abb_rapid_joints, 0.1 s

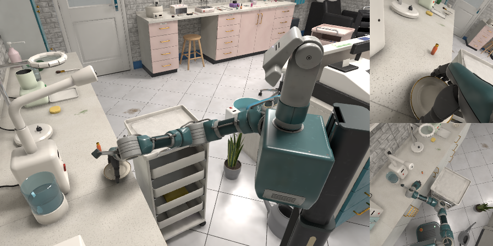R joints 58 8 -58 83 9 -104 98, 650 12 892, 21 11 -97, 67 -74 6, 96, tips 15 -17 121, 21 99 125, 4 99 126, -12 98 122, -27 95 107. Torso joints 654. Camera 150 605 1610, 26 -78 -57, -95 -30 -1
MoveAbsJ [57.9,8.2,-57.8,82.6,8.9,-103.9,97.8], vmax, fine, tool0;
g_MoveTo 96.0;
Set_thumb [14.8,-16.9,120.9];
Set_index [20.9,98.8,125.5];
Set_middle [3.8,99.1,125.6];
Set_ring [-12.2,98.0,121.8];
Set_little [-27.3,94.6,107.2];
Set_torso [653.8];

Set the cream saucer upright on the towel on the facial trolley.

MoveAbsJ [58.0,8.2,-57.8,82.6,8.9,-103.9,97.7], vmax, fine, tool0;
g_MoveTo 85.9;
Set_thumb [13.9,-13.3,121.9];
Set_index [21.0,95.9,125.9];
Set_middle [3.9,96.5,125.9];
Set_ring [-12.2,97.1,121.7];
Set_little [-27.4,94.8,106.7];
